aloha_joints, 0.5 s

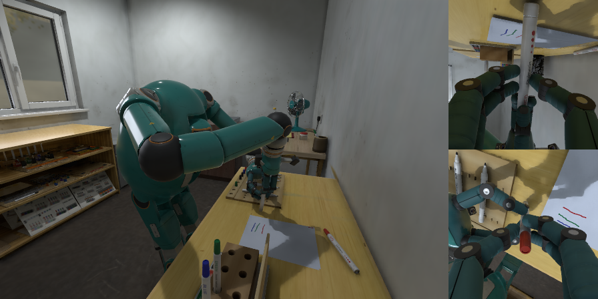R joints 67 59 -47 104 96 -86 126, 439 -147 121, -12 34 -93, 32 -88 -36, 5, tips 0 -12 145, 12 7 146, -12 12 146. L joints 49 33 -57 108 44 -27 -85, 428 -125 80, 31 -88 -35, 94 34 0, 11, tips 0 16 145, 12 -12 146, -12 -12 147. Torso joints 467. Base. Camera 501 -767 428, -30 91 -28, 95 32 1
[0.854, 0.571, -0.997, 1.893, 0.763, -0.478, -1.489, 0.08, 0.000, 0.016, 0.145, 0.012, -0.012, 0.146, -0.012, -0.012, 0.147, 1.171, 1.028, -0.825, 1.822, 1.670, -1.496, 2.196, 0.04, 0.000, -0.012, 0.145, 0.012, 0.007, 0.146, -0.012, 0.012, 0.146, 0.467, 0.000, 0.000, 0.000]

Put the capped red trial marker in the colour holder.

[0.805, 0.589, -0.925, 1.988, 0.723, -0.607, -1.427, 0.15, 0.000, 0.019, 0.145, 0.012, -0.018, 0.146, -0.012, -0.018, 0.147, 1.172, 1.105, -0.795, 1.841, 1.696, -1.527, 2.186, 0.00, 0.000, -0.009, 0.144, 0.012, 0.006, 0.146, -0.012, 0.010, 0.146, 0.467, 0.000, 0.000, 0.000]
